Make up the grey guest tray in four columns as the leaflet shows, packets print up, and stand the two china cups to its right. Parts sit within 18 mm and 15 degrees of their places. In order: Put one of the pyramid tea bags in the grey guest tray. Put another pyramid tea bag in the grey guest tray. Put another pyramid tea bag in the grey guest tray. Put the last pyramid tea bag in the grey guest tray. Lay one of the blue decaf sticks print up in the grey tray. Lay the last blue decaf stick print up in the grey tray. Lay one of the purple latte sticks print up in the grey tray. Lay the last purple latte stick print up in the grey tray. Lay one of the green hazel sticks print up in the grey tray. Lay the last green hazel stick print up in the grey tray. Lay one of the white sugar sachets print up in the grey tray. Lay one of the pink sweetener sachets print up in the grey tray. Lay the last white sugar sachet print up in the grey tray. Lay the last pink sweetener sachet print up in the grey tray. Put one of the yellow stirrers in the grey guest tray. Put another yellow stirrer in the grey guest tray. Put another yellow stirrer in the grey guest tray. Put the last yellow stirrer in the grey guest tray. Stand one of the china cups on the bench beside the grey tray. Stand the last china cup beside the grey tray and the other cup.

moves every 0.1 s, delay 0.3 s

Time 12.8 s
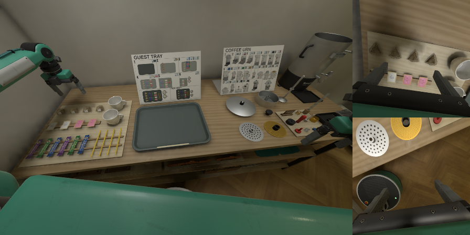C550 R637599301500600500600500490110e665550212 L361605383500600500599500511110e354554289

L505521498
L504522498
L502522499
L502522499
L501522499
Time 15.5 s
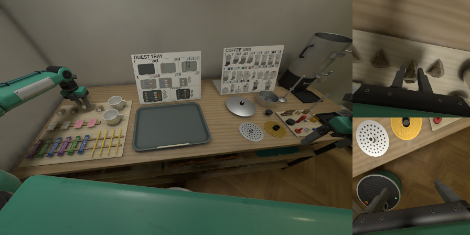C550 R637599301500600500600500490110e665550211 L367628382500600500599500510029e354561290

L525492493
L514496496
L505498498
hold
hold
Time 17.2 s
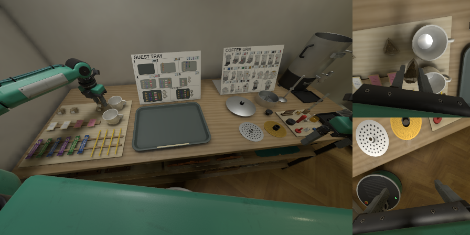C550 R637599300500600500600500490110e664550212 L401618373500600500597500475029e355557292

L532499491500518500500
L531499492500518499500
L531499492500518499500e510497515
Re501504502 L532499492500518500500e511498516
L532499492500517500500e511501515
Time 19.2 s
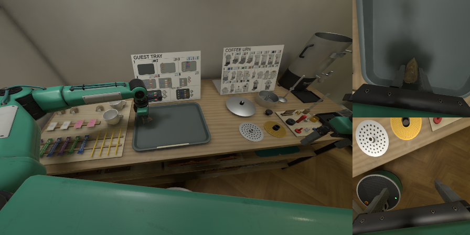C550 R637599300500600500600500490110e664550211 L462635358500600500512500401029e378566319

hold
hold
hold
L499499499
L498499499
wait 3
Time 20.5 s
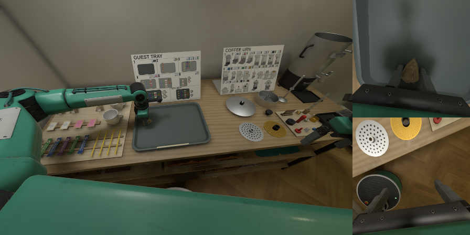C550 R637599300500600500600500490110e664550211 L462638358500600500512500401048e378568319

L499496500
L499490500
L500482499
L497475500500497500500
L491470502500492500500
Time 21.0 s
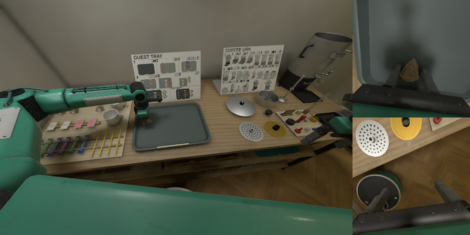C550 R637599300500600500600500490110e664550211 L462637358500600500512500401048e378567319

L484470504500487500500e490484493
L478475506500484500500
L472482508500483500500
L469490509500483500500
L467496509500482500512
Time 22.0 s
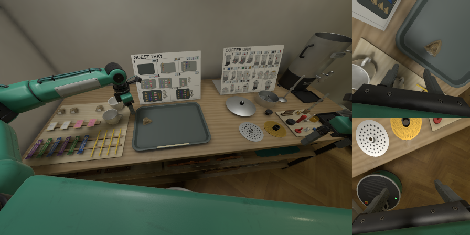C550 R637599300500600500600500490110e664550211 L440619365500600500557500418060e367559309

L466500510501483500500
L467499510501483501500
L467499509500482501500
L467499510500482500500
L467499510500483500500
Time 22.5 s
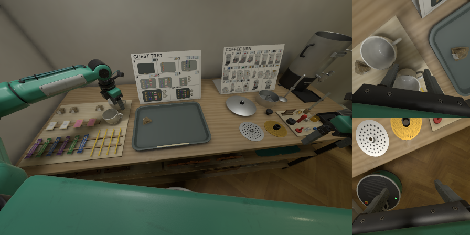C550 R637598300500600500600500490110e664550212 L422618371500600500581500441060e361557301

L467499509500483500500
L468499509501482500500
L467500510501482500500e498498497
L467500510500482501500e499497498
L468499509500483501500e499498498
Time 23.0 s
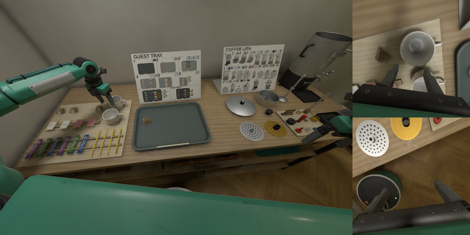C550 R637598300500600500600500490110e665550212 L404618377500600500596499472060e358558296

L470499509500484500500
L474499508501486500500
L483499505501491501500
L492499501500496501500
L499499500500499500500
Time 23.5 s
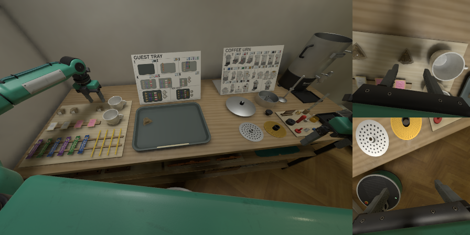C550 R637599300500600500600500490110e665550211 L387619383501600500600499505060e357558295

hold
L500499499
L499504498500499500500
L499513498500496500500
L499522498500493500500
L499528498500493500500
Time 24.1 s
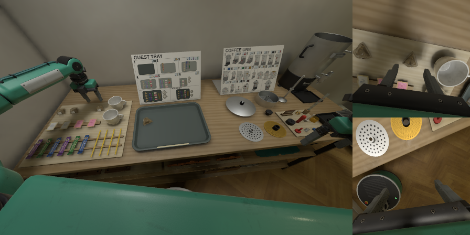C550 R637599300500600500600500490110e665550211 L383620384500600500599500511060e357558295

L500528499500495500500
L500523499
L500516499
L500510499501500500500
L500506499501500500469
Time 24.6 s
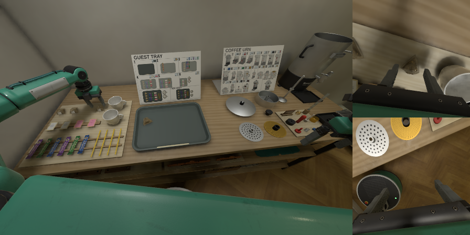C550 R637599300500600500600500490110e665550211 L383632384500600499598500521060e357562295

L499502499
hold
L499500499500500500497
hold
hold
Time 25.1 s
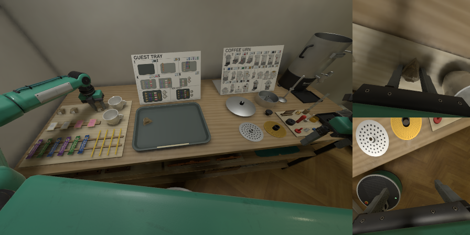C550 R637599300500600500600500490110e664550212 L383637384500600500598500521031e357564295

L499499499
L499498499
L500493499e501496503
L500485500e500494501
L500477500e499493499
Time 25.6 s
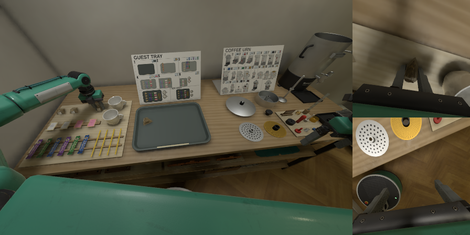C550 R637599300500600500600500490110e664550212 L383637384500600500598500521028e357564295

L501470499e499491500
L504468499
L510469498
L516476497
L520486497
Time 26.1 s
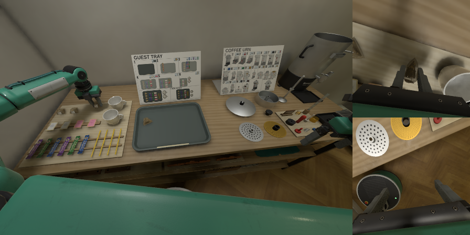C550 R637599300500600500600500490110e665550211 L383628384500600500598500521028e357561294

L516494497
L508498498
hold
hold
hold
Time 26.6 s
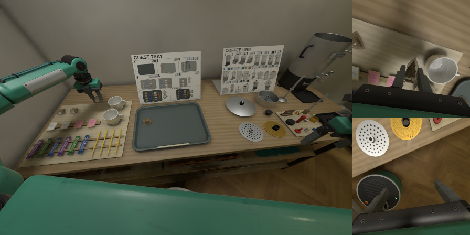C550 R637599300500600500600500490110e664550211 L391618383500600500598500521028e357558295

L510499498500507500500
L521499497500515500500
L526499496500518500500
L527499496500519500500
L526499496500519500500e506499509
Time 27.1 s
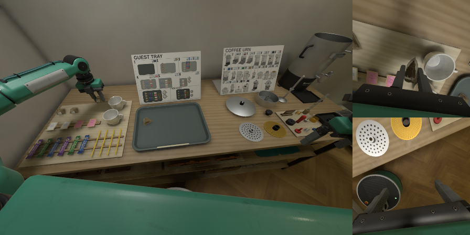C550 R637599300500600500600500490110e665550212 L394618382500600500599500514028e357558296

L526500496500518500500e506498509
L526499495500519500500e506498509
L526499496500519500500
L527499496500519500500
L526499496500518500500
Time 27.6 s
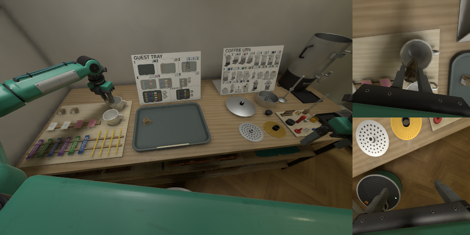C550 R637599300500600500600500490110e665550211 L409618380500600500598500478028e360558300

L525499496499518499500
L526500496499519499500
L526500495500518500500
L527500495501519500500
L526501496500519500500
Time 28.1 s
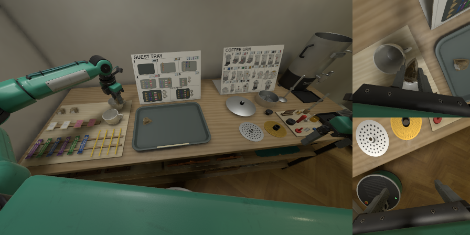C550 R637599300500600500600500490110e664550211 L423617378500600500583500445028e364558305

L526503496500519500500e512500513
L526504496500518500500e512498513
L525504496500518500500
L525505496500518499500
L524506496500518499500
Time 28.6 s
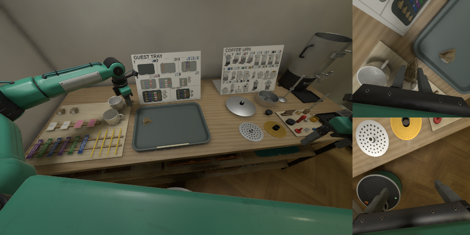C550 R637599300500600500600500490110e664550211 L438619376500600500558500419028e369559311

L523509496500519500500
L524512496500519500500
L523517496500515500500
L520521496500511500500
L512525498500506500500
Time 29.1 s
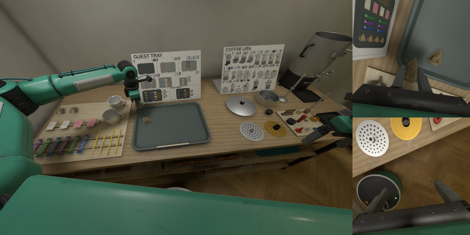C550 R637598300500600500600500490110e664550211 L452622374500600500526500403028e376559318

L505525499
L500519499e503506501
L499512499501500499500
hold
hold
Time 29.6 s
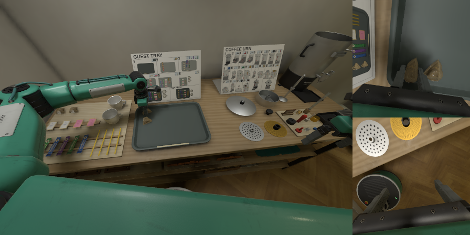C550 R637598300500600500600500490110e664551211 L459635373499600499512499401028e382566322

L500499500
hold
hold
L499499499
L499499499500500500520
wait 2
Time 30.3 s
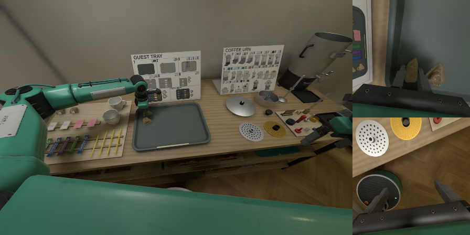C550 R637599300500600500600500490110e664550211 L459638373500600500512500401028e382567322

hold
L499498499
L499496499
L499490499
L499482499
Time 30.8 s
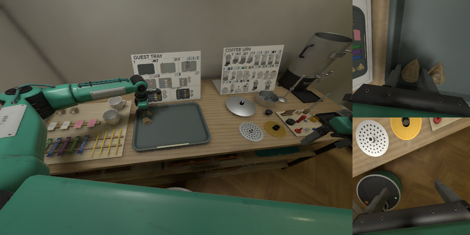C550 R637599300500600500600500490110e664550211 L459638373500600500512500401048e382567322

L494474500500497500500
L483469500500492500500
L472471501500487500500
L464477501500484500500
L459483501500482500500e480490482
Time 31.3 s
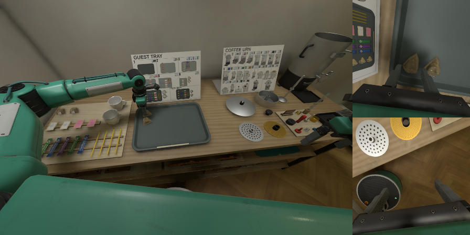C550 R637599300500600500600500490110e664550211 L457629373500600500516500401048e381564321

L458488501500482500500e479490480
L457491501500482500512
L456494501500482500500
L456496502500482500500
L456499501500482500500
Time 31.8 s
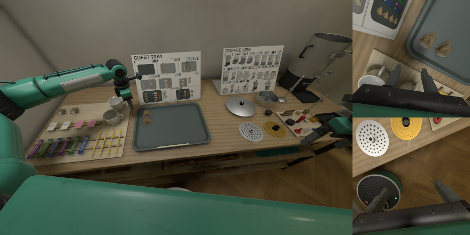C550 R637599300500600500600500490110e664550211 L439619374500600500542500409048e370559312

L457500501500482500500
L456499501500482500500
L456499501500481500500
L457499501500482501500e491497486
L457499501500482501500e492496487
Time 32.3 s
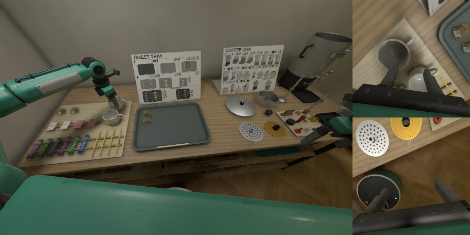C550 R637599300500600500600500490110e664550211 L413618376500600500574500432060e360558300

L457499502500482500500e493498488
L456500501500482500500e494500489
L456499501500482500500e495500491
L456500501500482501500e496500492
L457500501501482501500e496500492
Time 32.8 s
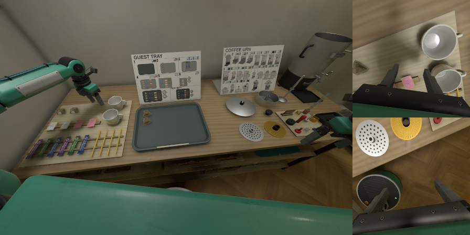C550 R637599300500600500600500490110e665550212 L389618377500600500592499462060e354557291

L457501501501482500500e497500494
L457502501500482500500
L457504501500482501500
L458506501500482501500
L465508501500484500500
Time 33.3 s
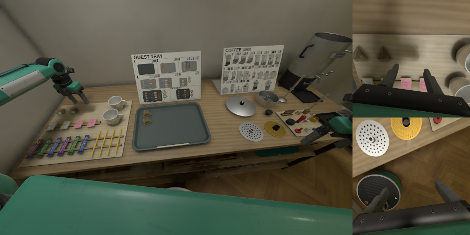C550 R637599301500600500600500490110e665550212 L365618379501600500600499496060e352557286

L475510500501488500500
L485508500501492501500
L494503500
hold
hold
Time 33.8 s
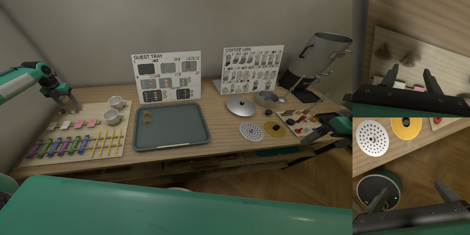C550 R637599301500600500600500490110e665550211 L346623379501600500597499525060e352559286

L500499499
L499502499500503500500
L497509500500509500500
L497516501500512500500
L498520500500510500500
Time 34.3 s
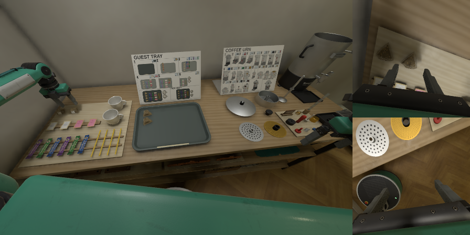C550 R637599301500600500600500490110e665550212 L345624380500600500597500525060e352559286

L499519500500506500500
L500517499
L500513499e502501504
L500509499
L501504499500500500469
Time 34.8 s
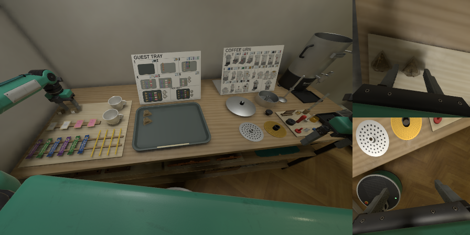C550 R637599301500600500600500490110e665550212 L344633380500600500599500510060e353562288

L501501499
hold
hold
hold
hold
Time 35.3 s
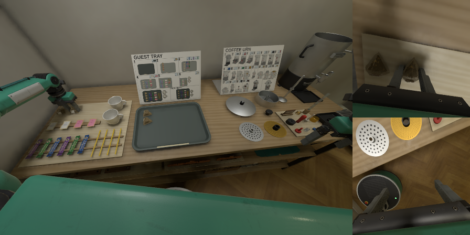C550 R637599301500600500600500490110e665550212 L344637380500600500599500510029e354562289

hold
L499498499
L499492499
L500483499
L506475498
L515470495
L525471492
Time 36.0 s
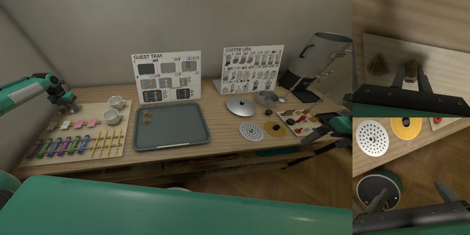C550 R637599300500600500600500490110e665550212 L344636380500600500599500510029e354562289

L533476490
L534483489
L529489490
L519494493
L508497496
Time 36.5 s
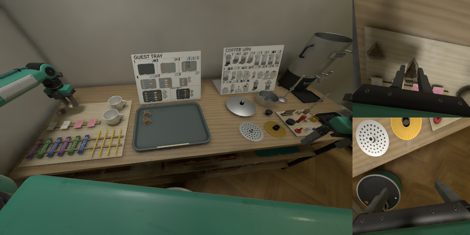C550 R637599301500600500600500490110e665550212 L354622377500600500599500510029e351558284

hold
hold
L511498496500505500500
L524496493500510500500
L533496490500514500500e499496499
